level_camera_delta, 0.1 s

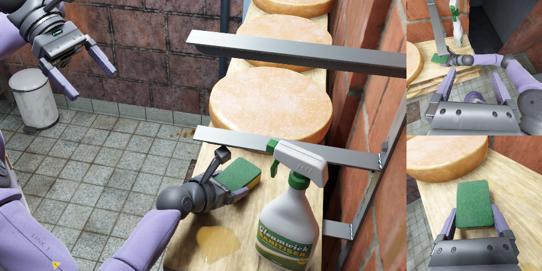R 57 675 589, 62 44 65, 73 0 -69, 60. L -176 375 539, 66 57 -49, -59 0 -81, 68. Camera 1961, 0 67 74, 100 0 0

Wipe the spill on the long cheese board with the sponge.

R492497491500501499497 L500500500
